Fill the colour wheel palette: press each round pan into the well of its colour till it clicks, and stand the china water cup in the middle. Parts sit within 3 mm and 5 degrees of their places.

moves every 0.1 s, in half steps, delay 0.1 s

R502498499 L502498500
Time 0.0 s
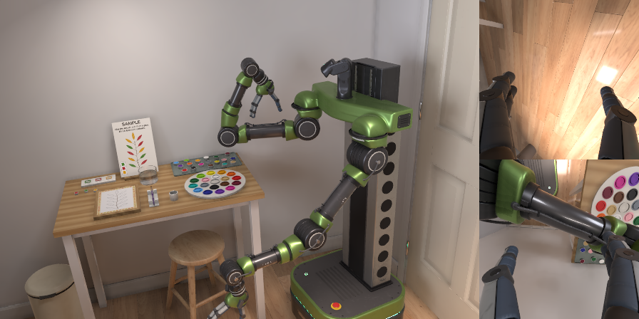C523 R517661756500600500409500459126t500425646i512574647m488574647e471685751 L462816576456588480580548536126t500575645i512426647m488426647e551745616

R502496499 L502496500
R502490500e501494496 L502490500e496488499
R504480501e500484498 L502480500e496478499
R504470501e500474498 L502468500e496464499
R504460499e501464496 L502458500e496454499
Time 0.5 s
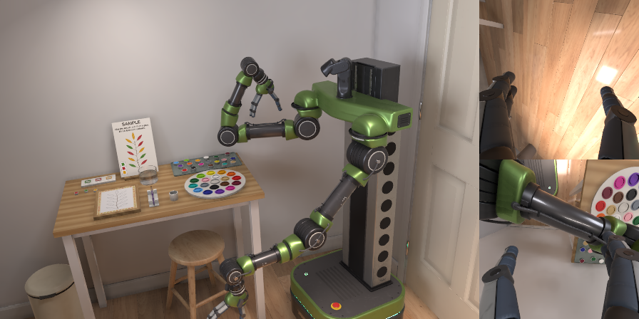C523 R517659756500600500409500459126t500425646i512574647m488574647e471682751 L462815577456588480580548536126t500575645i512426647m488426647e551743616

R502448499e499454496 L502448500e498448500
R502438499e499444496 L502440499e498446500
R502436500e499440496 L502436499e498446500
R502438500e499442496 L502436499e498446500
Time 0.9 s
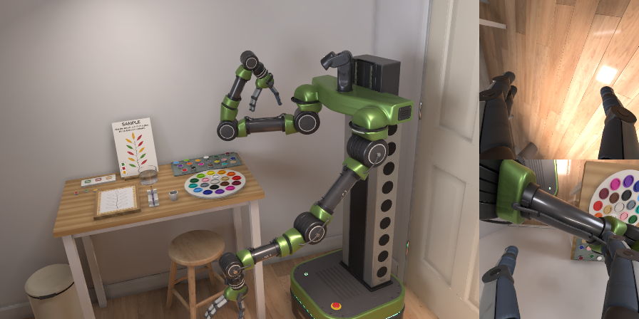C523 R517650756500600500409500459126t500425646i512574647m488574647e471673751 L462806577456588480580548536126t500575645i512426647m488426647e551735616

R502442500e499446496 L502440500e498446500
R502448499e499452496 L502446500e496444499
R504448499e499452496 L502448500e496444499
R504446499e499450496 L502446500e496444499
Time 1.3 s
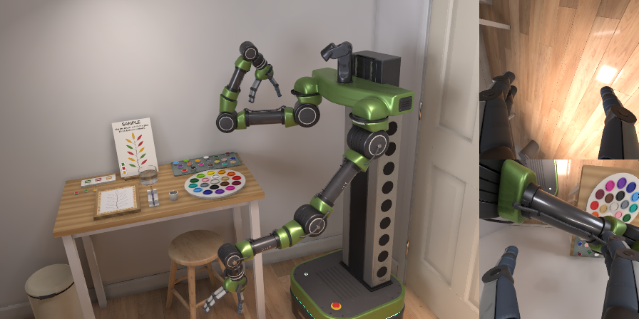C523 R517639756500600500409500459126t500425646i512574647m488574647e471663751 L462795577456588480580548536126t500575645i512426647m488426647e551726616

R504446499e499450496 L502446500e496444499
R502444500e499450496 L502444500e496444499
R502448500e501452496 L502448500e496444499
R502448500e501454496 L502448500e496444499
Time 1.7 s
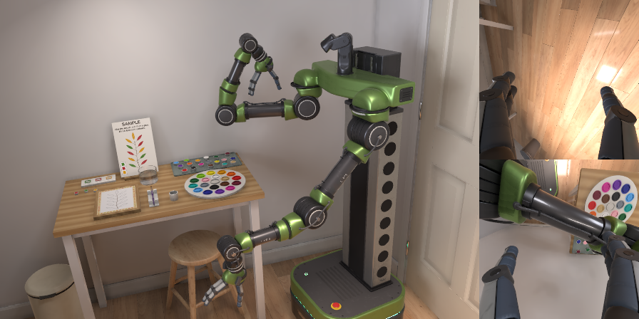C523 R517631756500600500409500459126t500425646i512574647m488574647e471654751 L462787577456588480580548536126t500575645i512426647m488426647e551717616

R504446499e499450496 L502446500e496444499
R504446499e499450496 L502446499e496444499
R504448499e499452496 L502446499e497444497
R502450499e501456496 L502450499e497444497
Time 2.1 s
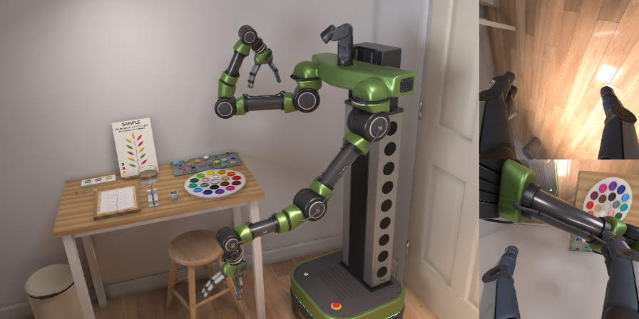C523 R517622756500600500409500459126t500425646i512574647m488574647e471645751 L462778577456588480580548536126t500575645i512426647m488426647e551708616

R502448500e499454496 L502446500e496444499
R502446500e499450496 L502446500e496444499
R504448501e499452496 L502446500e496444499
R504448499e499452496 L502448500e496444499
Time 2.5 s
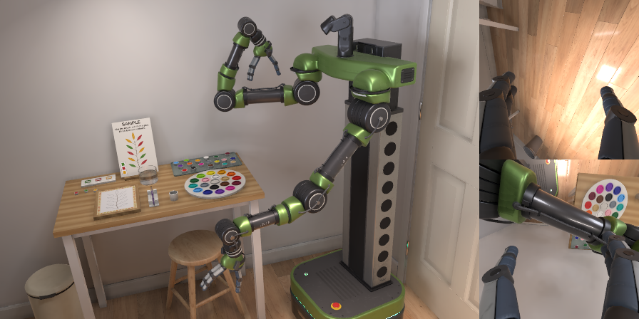C523 R517614756500600500409500459126t500425646i512574647m488574647e471637751 L462770577456588480580548536126t500575645i512426647m488426647e551699616

R504450499e499454496 L502448500e496444499
R502448499e500452494 L502446500e496444499
R502448499e499452496 L502446500e496444499
R502446499e499450496 L502446500e496444499
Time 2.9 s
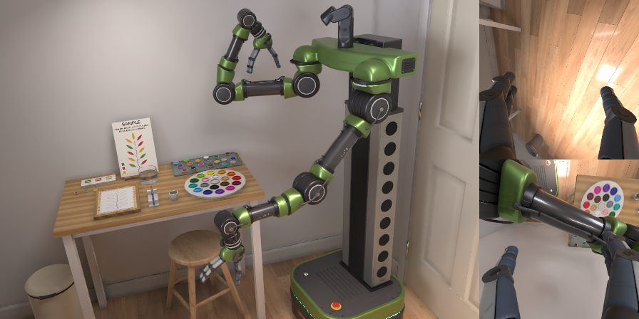C523 R517605756500600500409500459126t500425646i512574647m488574647e471628751 L462761577456588480580548536126t500575645i512426647m488426647e551691616

R504446501e499452496 L502448499e497444497
R504448501e499452496 L502448499e497444497
R504452501e501456496 L502452499e497444497
R502460499e501464494 L502458500e495442497
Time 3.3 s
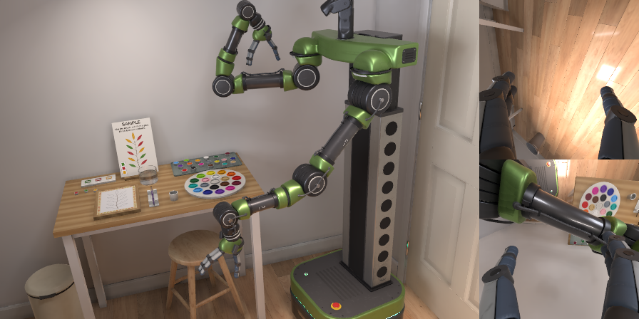C523 R517596756500600500409500459126t500425646i512574647m488574647e471620751 L462751576456588480580548536126t500575645i512426647m488426647e551682616

R502470499e501474494 L502468500e494452499
R502480499 L502480500e494468499
hold
hold
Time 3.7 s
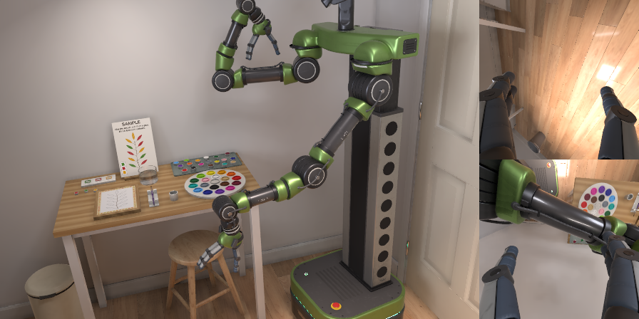C523 R517592756500600500409500459126t500425646i512574647m488574647e471616751 L462748577456588480580548536126t500575645i512426647m488426647e551676616

hold
R492478500499500487500 L509488482499506504500t500496500i500504500m500504500
R477456502498500475500 L519480459498516508500t500488500i500512500m500512500
R453430505497500454500 L534468430495526511500t500488500i500512500m500512500
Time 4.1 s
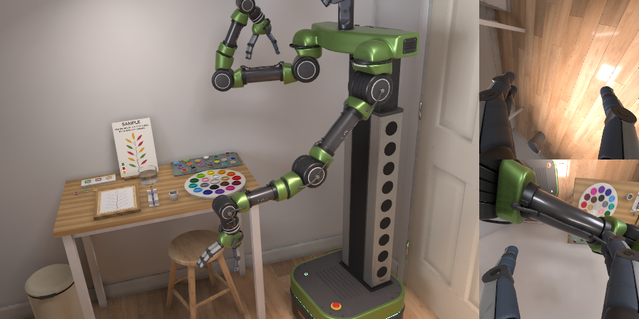C523 R516590756504600500409503459126t500425646i512574647m488574647e471616751 L463747575455587481580549534126t500572646i512429647m488429647e552677615

R440412508495500437500 L549458411492536515500t500489500i500511500m500511500
R450406512500502418500 L569450398490542516500t500489500i500511500m500511500
R473406518505502406500 L587444394486546515500t500489500i500511500m500511500
R505408522511502400500 L605442397482548512500t500489500i500511500m500511500
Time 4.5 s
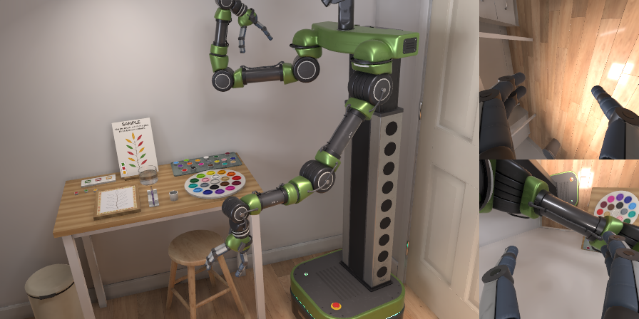C523 R508574757547588499419543460126t500425646i512574647m488574647e471618751 L472739558444582489581557512091t500555646i512446647m488446647e562683611

R527404523516500397500 L617442406482548508500t500489500i500511500m500511500
R534400521520500396500 L626444417481546503500t500489500i500511500m500511500
R529394518522498396500 L632446428479546501500t500489500i500511500m500511500
R508390510524496397500 L638450438480544497500t500489500i500512500m500512500
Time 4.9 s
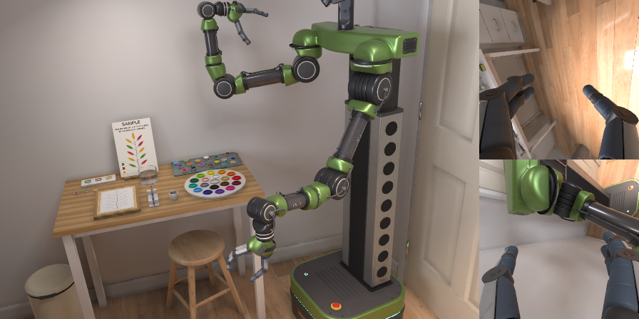C523 R512559761585553505452581466126t500425646i512574647m488574647e473630751 L490730545439579495579560487068t500543646i512458647m488458647e575688608

R486388505524496397500 L641452447479542495500t500495499i500504499m500504499
R457392497525496395500 L645454458480538491500t500481495i500515497m500515497
R434400491525496395500 L649456468480536489500t500495499i500504499m500504499
R409416485523496394500 L650456476481536485500t500483496i500514498m500514498
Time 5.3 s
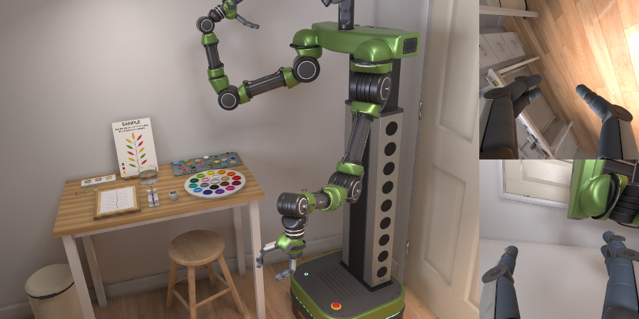C523 R509539762599495511507597478126t500425646i512574647m488574647e478644750 L514723537441581500574555461040t500528644i512471645m488471645e585693609

R389430480523494394500 L650458485482534483500t500507502i500496501m500496501
R371452473525494395500 L652460493482534481500t500508502
R359472470524494397500 L652462502483532479500
R354498467523494403500 L650462509483530477500i500497501m500497501
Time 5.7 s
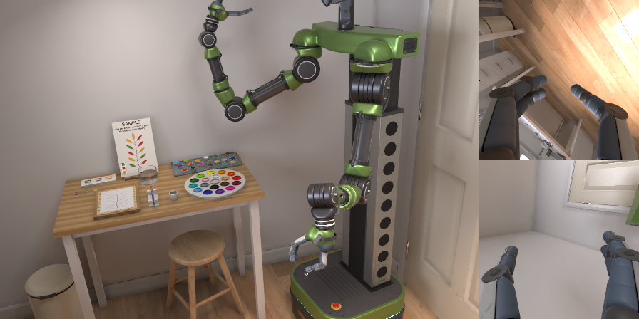C523 R486526757573433508568573494126t500425646i512574647m488574647e485658750 L542715534451587502568541439046t500532645i512469646m488469646e594696613

R356518467519494408500 L647462515486528476500
R358540466518494412500 L645462522486526474500
R363558463520494414500 L646462527488524472500
R370576461519494416500 L646460535489524470500
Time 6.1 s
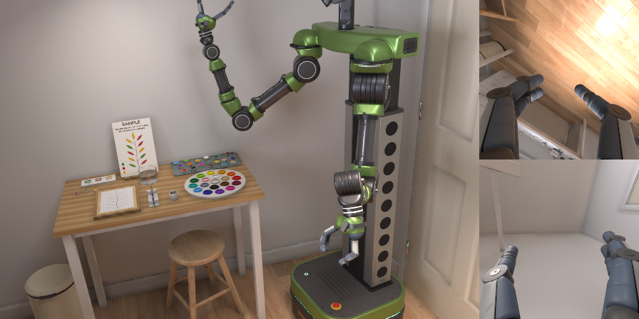C523 R463529752535407502593536502126t500425646i512574647m488574647e493669749 L564710537462593502563527427048t500533645i512468647m488468647e601699618

R378590459519492418500 L646460541491524469500
R390602453518492422500 L644458549492522467500
R402610448517490426500 L639458554494520466500
R414618439516488430500 L628460555496518466500
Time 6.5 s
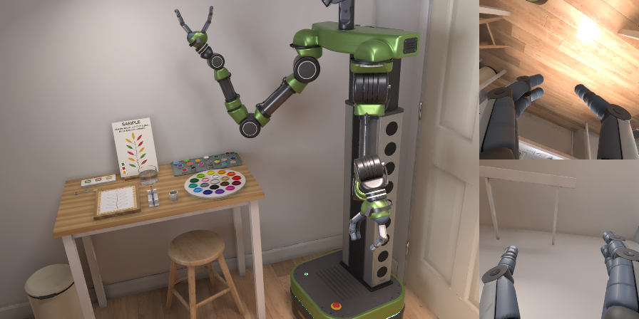C523 R440545744490401492599489508126t500425646i512574647m488574647e501677748 L589703544479598500556512418048t500533645i512468647m488468647e606700624

R427622432513488433500 L616462556498516468500
R437626424512488435500 L595468549498514475500
R450628419512486437500 L572476541499510479500
R462630414511486439500 L543484525
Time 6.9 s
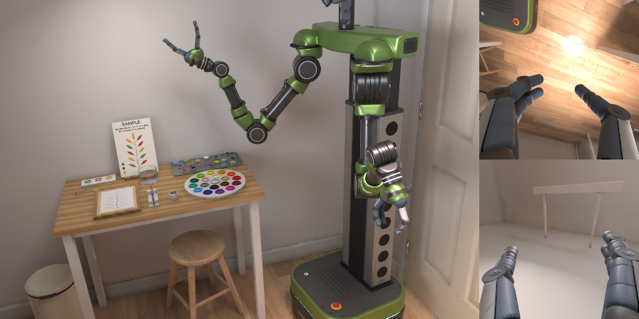C523 R427566732454413483587451512126t500425646i512574647m488574647e508683743 L608697553496600499550501413048t500533645i512468647m488468647e609701630

R473630411511486441500
R486632408510488443500 L507498504
R497632406512488445500
R511634410512488445500
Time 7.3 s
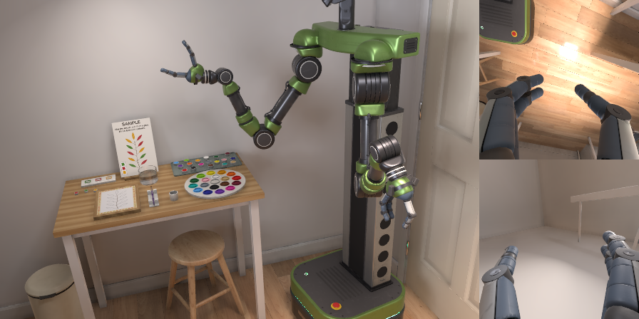C523 R421589717429435473564424514126t500425646i512574647m488574647e515688738 L612696555500600499548499413048t500533645i512468647m488468647e609702631

R520636414514490446500
R530636421514490444500 L502498500
R539638427514492444500
R550638434516494444500
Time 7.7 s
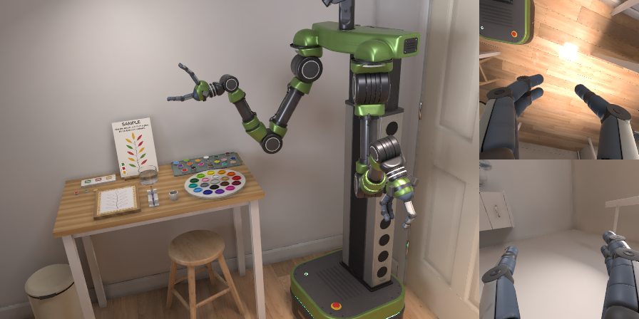C523 R424613702414463464536407510126t500425646i512574647m488574647e522692733 L612696555500600500548500413048t500533645i512468647m488468647e609702631

R560636441518494447500
R566626451517496449500
R568614460516496453500
R559594472514498460500
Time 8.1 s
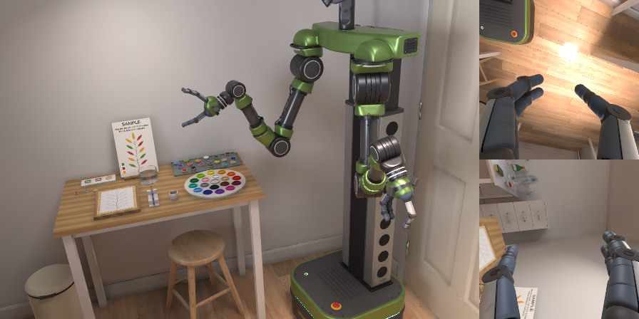C523 R434636692409494460506400502126t500425646i512574647m488574647e531695730 L612696555500600500548500413048t500533645i512468647m488468647e609701631

R548570481512498470500
R531542491507500481500
hold
R506506500
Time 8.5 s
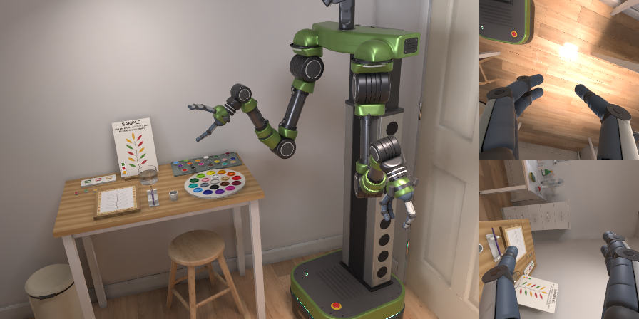C523 R442648689409512460489401495126t500425646i512574647m488574647e534696730 L612696555500600500548500413048t500533645i512468647m488468647e609701631

R502500500
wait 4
R501496502 L503498503
hold
hold
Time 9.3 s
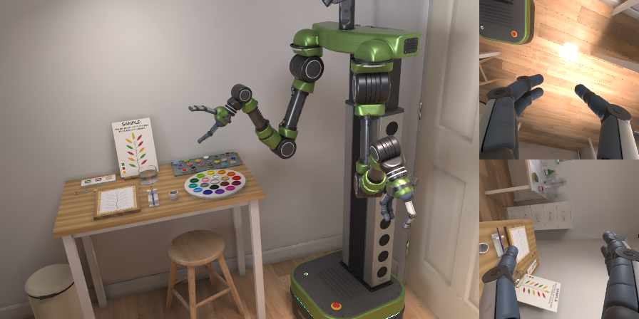C523 R442649688409513460488401495126t500425646i512574647m488574647e534696729 L612696555500600500549500413048t500533645i512468647m488468647e609701631

L501498502
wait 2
B500500499
B500501496
B499502491
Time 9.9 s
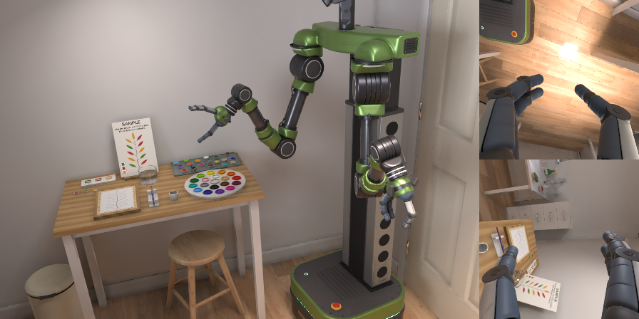C523 R442649689409513460488401495126t500425646i512574647m488574647e534696730 L612695555500600500548500412048t500533645i512468647m488468647e609701630

B499503485
R503498503 B499504479
B499505474
R501500502 B498505469
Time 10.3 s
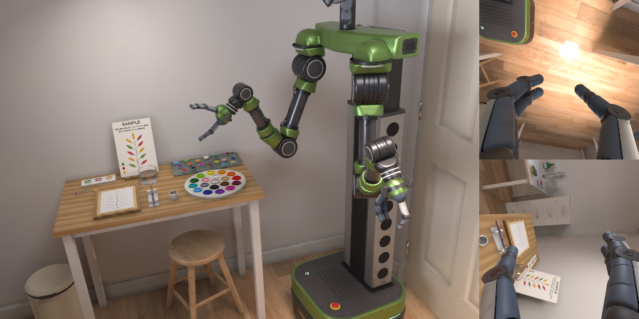C523 R442649697407512465488401496126t500425646i512574647m488574647e537696732 L605695554500600500543500410048t500533645i512468647m488468647e606701629

B498506465
B498508459
B498509454
B497509450
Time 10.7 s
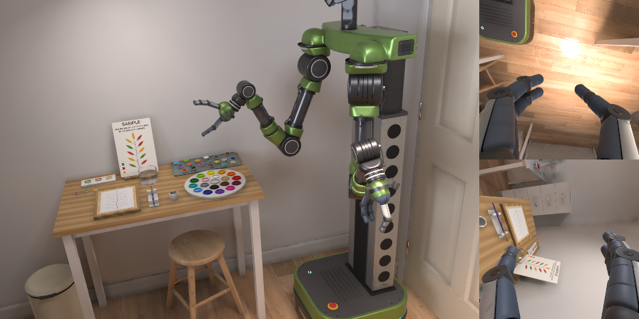C523 R445649713404513476488401497126t500425646i512574647m488574647e543696738 L590695552500600500532500405048t500533645i512468647m488468647e599701627

B497510446
B497511441
B497512436
B497512433
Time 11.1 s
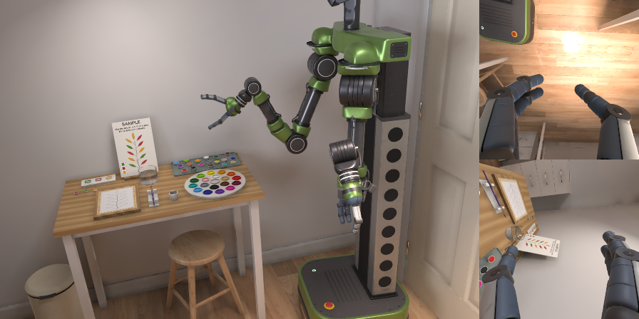C523 R452649736401513493488401499126t500425646i512574647m488574647e553696744 L568695553500600500516500401048t500533645i512468647m488468647e590701626

B497513430
B496514427
B496515423
B496515420
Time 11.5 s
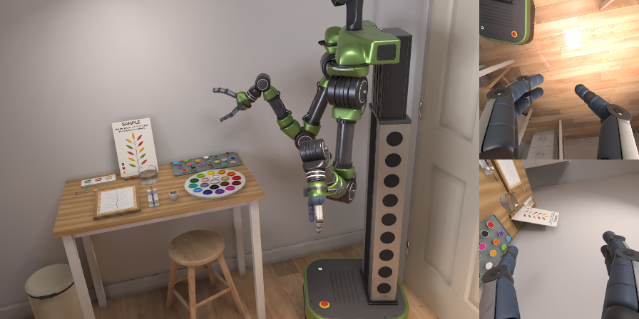C523 R466649763402513513488401502126t500425646i512574647m488574647e566696749 L541695560500600500495500400048t500533645i512468647m488468647e578701626

B496515418
B496516416
B496516414
B496517412
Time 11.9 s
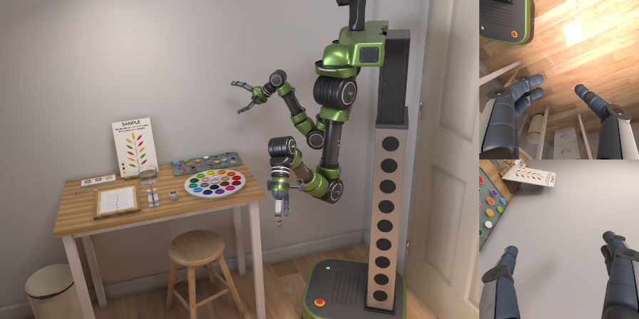C523 R489649789408513537488401505126t500425646i512574647m488574647e583696752 L513695574500600500471500404048t500533645i512468647m488468647e564701629

B496517411
B496517410
B496517410
B496517410
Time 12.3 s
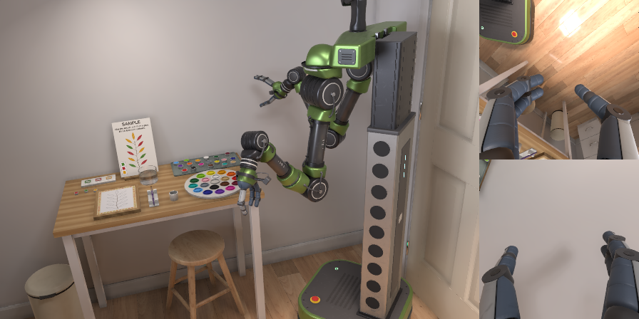C523 R524649812422513562490401508126t500425646i512574647m488574647e601696750 L485695599500600500445500417048t500533645i512468647m488468647e551701636

B496517410
B496517410
B496517410
B496517412
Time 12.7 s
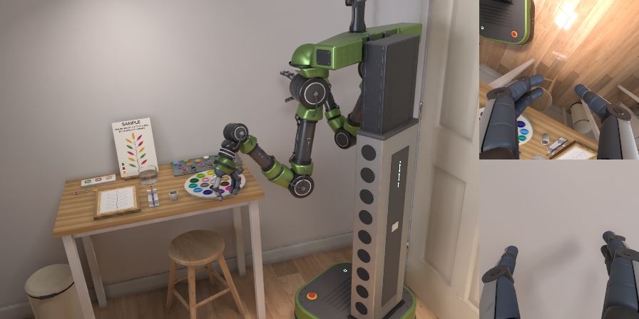C523 R555649823438513578492401510126t500425646i512574647m488574647e618696744 L468695624500600500427500431048t500533645i512468647m488468647e541701646

B496516413
B496516415
B496515417
B497515419
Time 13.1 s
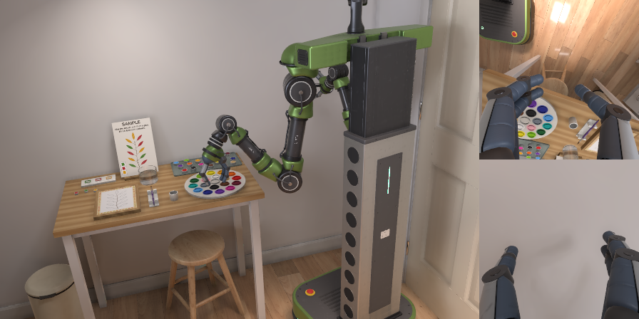C523 R591649826459513591495401512126t500425646i512574647m488574647e632696734 L458695655500600500413500451048t500533645i512468647m488468647e533701658

B497515422
B496515425
B496513428
B497513431
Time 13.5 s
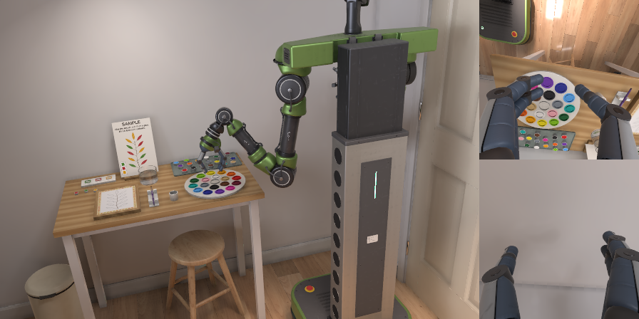C523 R622649821480513597498401512126t500425646i512574647m488574647e642696722 L455696683500600500404500472048t500533645i512468647m488468647e529701670

B497512435
B497512439
B497510443
B497510447
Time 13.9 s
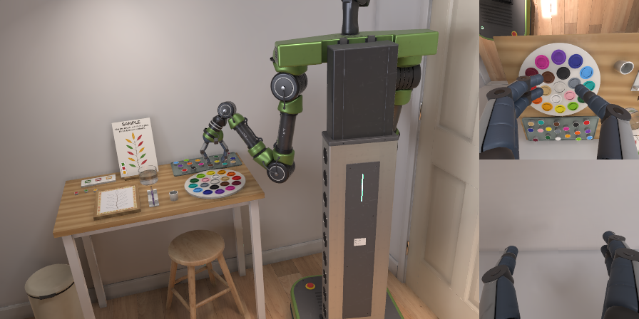C523 R646649812498513599500401513126t500425646i512574647m488574647e648696711 L457695707500600500401500489048t500533645i512468647m488468647e528701681

B497509452
B498508457
B498507461
B498506466
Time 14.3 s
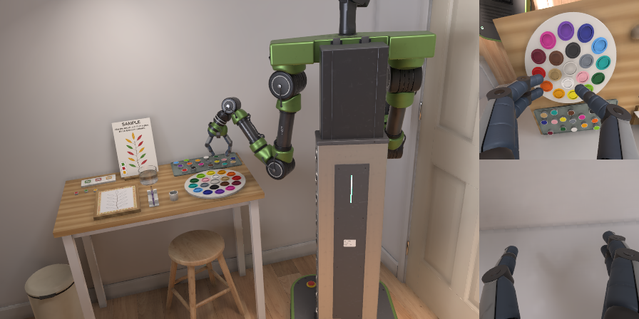C523 R664649802512513598502401512126t500425646i512574647m488574647e652696703 L462695725500600500400500504048t500533645i512468647m488468647e528701688

B498505472
B499504477
B499504482
B500503488
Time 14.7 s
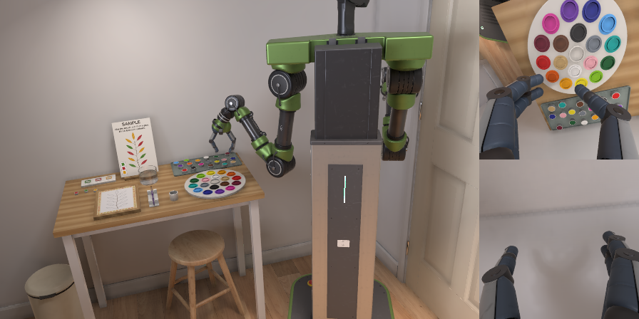C523 R671649797518512598503401512126t500425646i512574647m488574647e653696698 L464695732500600500400500509048t500533645i512468647m488468647e529701692

B500501494
hold
hold
hold
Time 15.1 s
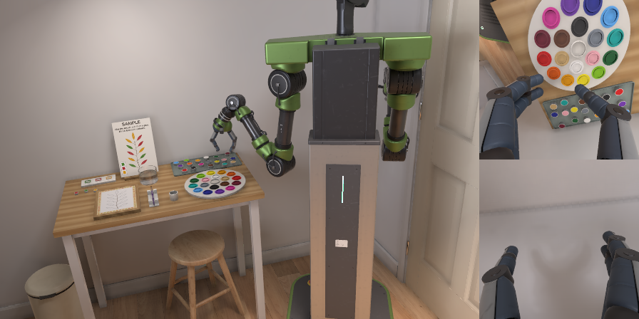C523 R672649796519513597503401512126t500425646i512574647m488574647e653696697 L465695733500600500401500511048t500533645i512468647m488468647e529701693

hold
hold
hold
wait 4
L494506509
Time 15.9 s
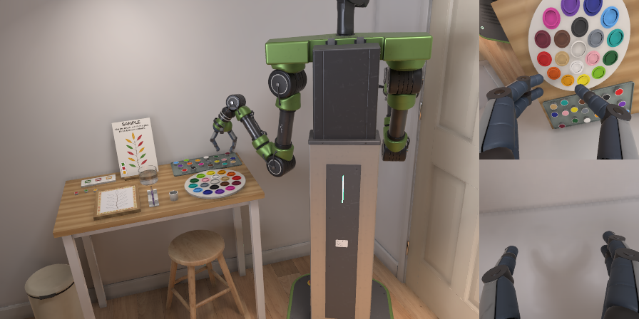C523 R672649796519513597503401512126t500425646i512574647m488574647e653696697 L465695733500600500401500510048t500533645i512468647m488468647e529701693

L486516523
L475530541
L465540555
L456550569
